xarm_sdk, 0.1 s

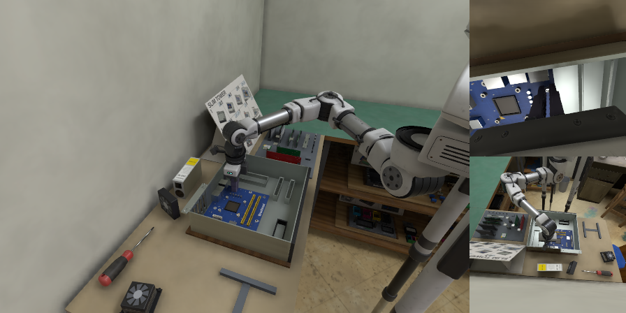R 700 157 16, 0 0 -100, 43 -90 0, 8. Base. Camera 228 666 623, 56 -61 -56, -73 -68 0
arm.set_servo_cartesian([700.3, 157.0, 16.1, -179.9, 0.0, 25.7])
arm.set_gripper_position(60)
base.move(0.0, 0.0, 0.0)

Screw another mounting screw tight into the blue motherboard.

arm.set_servo_cartesian([700.3, 157.0, 15.1, -179.9, 0.0, 17.7])
arm.set_gripper_position(0)
